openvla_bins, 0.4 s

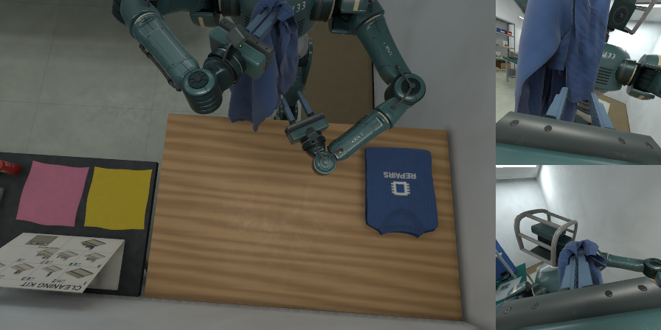R 43 -288 572, 59 -77 26, 81 57 -14, 3. L 128 -191 858, -40 -90 17, 92 -39 7, 40. Base. Camera 2018, -1 -22 -98

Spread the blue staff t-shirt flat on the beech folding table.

128 128 128 128 128 128 3 114 105 132 128 128 126 92 128 128 128
